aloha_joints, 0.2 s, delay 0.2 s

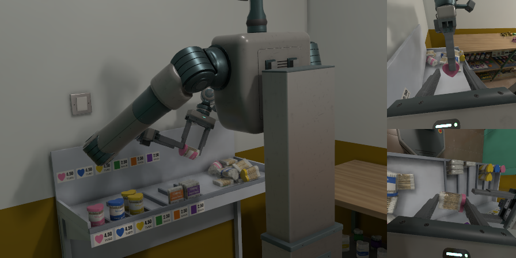R joints 76 40 -94 100 -84 56 -116, 587 -88 175, -5 48 -87, 18 87 47, 78. L joints 49 27 -56 83 -70 65 -60, 603 -25 202, -18 -88 -44, -98 12 16, 73. Torso joints 920. Base. Camera -991 999 630, 80 -56 -19, -58 -81 -5
[0.847, 0.471, -0.974, 1.442, -1.222, 1.139, -1.039, 0.57, 1.332, 0.693, -1.634, 1.746, -1.464, 0.986, -2.027, 0.61, 0.920, 0.000, 0.000, 0.000]

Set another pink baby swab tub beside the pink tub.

[0.825, 0.411, -0.999, 1.414, -1.254, 1.093, -1.034, 0.57, 1.333, 0.695, -1.633, 1.749, -1.464, 0.986, -2.025, 0.59, 0.920, 0.000, 0.000, 0.000]
